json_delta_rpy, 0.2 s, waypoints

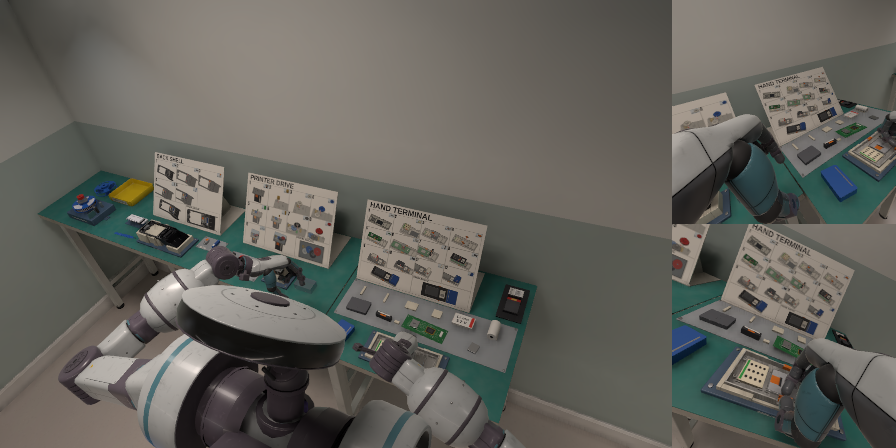R 526 -6 34, 3 15 -99, 99 -12 1, 0, tips 24 45 133, 27 68 136, 9 55 81. L 556 364 176, 3 -40 -92, -96 25 -14, 33, tips 21 -21 153, 22 -95 155, 9 -54 92. Base. Camera -170 -356 1259, 63 44 -64, 47 -87 -13

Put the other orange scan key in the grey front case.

{"right": {"position": {"x": 0.3, "y": 0.9, "z": -0.5}, "rotation": {"roll": 1.6, "pitch": 0.0, "yaw": 0.0}, "thumb": {"thumb_x": 2.0, "thumb_y": 4.0, "thumb_z": -2.0}, "index": {"index_x": 0.8, "index_y": -3.2, "index_z": -1.7}, "middle": {"middle_x": 0.0, "middle_y": -0.1, "middle_z": 0.2}}, "left": {"position": {"x": 0.1, "y": 0.1, "z": -0.2}, "thumb": {"thumb_x": 0.0, "thumb_y": -0.4, "thumb_z": 0.0}, "index": {"index_x": -0.8, "index_y": 0.2, "index_z": 0.0}, "middle": {"middle_x": 0.0, "middle_y": 0.0, "middle_z": 0.2}}, "base": {"forward": -0.1, "left": 0.0, "turn_left": 0.0}}
